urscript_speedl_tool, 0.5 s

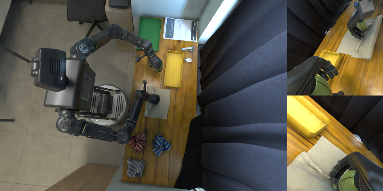R 81 1148 200, 0 100 0, 99 0 -10, 0, tips 15 43 123, 21 56 125, 4 56 125, -13 52 122, -28 55 110. L 80 1067 431, 0 100 1, -72 0 69, 39, tips 15 -20 124, 21 -74 125, 4 -74 125, -13 -75 122, -27 -77 109. Base. Camera 1922, 0 98 20, 100 0 0

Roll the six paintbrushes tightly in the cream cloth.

speedl(in_tool([0.000, 0.013, 0.006, 0.00, 0.00, 0.00]), a=5) # right
rq_move(207) # right
set_thumb([-0.003, -0.031, 0.004]) # right
set_index([0.000, 0.020, 0.003]) # right
set_middle([0.000, 0.017, 0.004]) # right
set_ring([0.000, 0.022, 0.000]) # right
set_little([0.000, 0.023, -0.001]) # right
speedl(in_tool([0.000, 0.000, 0.000, 0.00, 0.00, 0.00]), a=5) # left
rq_move(150) # left
set_thumb([0.000, 0.000, 0.000]) # left
set_index([0.000, 0.000, 0.000]) # left
set_middle([0.000, 0.000, 0.000]) # left
set_ring([0.000, 0.000, 0.000]) # left
set_little([0.000, 0.000, 0.000]) # left
set_base([0.000, 0.000, 0.000])
